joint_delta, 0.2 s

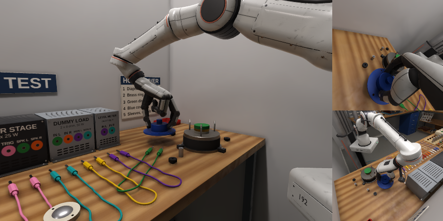R joints 40 58 47 -72 135 94, 481 -476 877, -2 1 -100, -100 8 2, 61, tips 21 26 177, 34 108 178, 9 109 178, -14 60 79, -31 60 73. Torso joints 465. Base. Camera 422 260 1038, 4 -99 -14, -100 -4 0

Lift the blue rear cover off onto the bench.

R497510524550425555485t502531493i498484497m500484496r500500500l501500500 B500500500
